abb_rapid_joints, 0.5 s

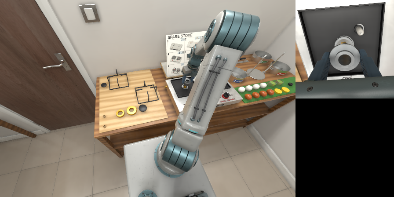R joints 39 32 9 103 -7 46 -26, 489 -274 139, 0 0 -100, -2 -100 0, 52. Torso joints 546. Base. Head -14 54. Camera -6 132 727, 57 -14 -81, -24 -97 0
MoveAbsJ [39.4,32.0,9.0,102.5,-6.8,46.1,-25.9], vmax, fine, tool0;
g_MoveTo 51.6;
Set_torso [545.6];
Set_base [0.0,0.0,0.0];
Set_head [-13.6,54.3];

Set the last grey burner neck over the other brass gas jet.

MoveAbsJ [39.1,32.6,8.8,103.0,-7.0,44.9,-25.5], vmax, fine, tool0;
g_MoveTo 41.7;
